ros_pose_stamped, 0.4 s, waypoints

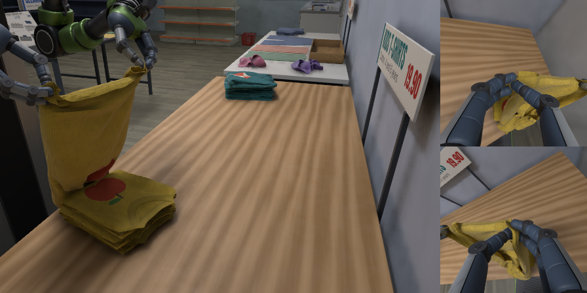R 446 -123 343, 66 35 -66, 14 -92 -36, 0, tips 0 -4 145, 12 4 146, -12 6 149. L 449 101 343, 66 -36 -66, -15 -93 35, 0, tips 0 3 144, 12 -4 147, -12 -8 143. Base. Camera 965 -415 504, -47 76 -45, 85 53 0
right_pose: {position: {x: 0.4461, y: -0.1232, z: 0.3431}, orientation: {x: -0.911, y: 0.003, z: -0.362, w: 0.195}}
right_gripper: {position: 0.0000}
right_thumb: {thumb_x: 0.0000, thumb_y: -0.0040, thumb_z: 0.1448}
right_index: {index_x: 0.0115, index_y: 0.0041, index_z: 0.1463}
right_middle: {middle_x: -0.0115, middle_y: 0.0057, middle_z: 0.1485}
left_pose: {position: {x: 0.4487, y: 0.1015, z: 0.3434}, orientation: {x: 0.912, y: -0.006, z: 0.362, w: 0.192}}
left_gripper: {position: 0.0000}
left_thumb: {thumb_x: 0.0000, thumb_y: 0.0031, thumb_z: 0.1437}
left_index: {index_x: 0.0115, index_y: -0.0038, index_z: 0.1470}
left_middle: {middle_x: -0.0115, middle_y: -0.0083, middle_z: 0.1433}
base: {forward: 0.0000, left: 0.0000, turn_left: 0.000}

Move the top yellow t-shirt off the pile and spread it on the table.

right_pose: {position: {x: 0.4791, y: -0.1238, z: 0.3986}, orientation: {x: -0.888, y: 0.006, z: -0.425, w: 0.175}}
right_thumb: {thumb_x: 0.0000, thumb_y: 0.0274, thumb_z: 0.1222}
right_index: {index_x: 0.0115, index_y: -0.0226, index_z: 0.1301}
right_middle: {middle_x: -0.0115, middle_y: -0.0258, middle_z: 0.1297}
left_pose: {position: {x: 0.4815, y: 0.1017, z: 0.3987}, orientation: {x: 0.888, y: -0.006, z: 0.424, w: 0.177}}
left_thumb: {thumb_x: 0.0000, thumb_y: -0.0248, thumb_z: 0.1239}
left_index: {index_x: 0.0115, index_y: 0.0247, index_z: 0.1302}
left_middle: {middle_x: -0.0115, middle_y: 0.0075, middle_z: 0.1354}
base: {forward: 0.0000, left: -0.0001, turn_left: 0.000}
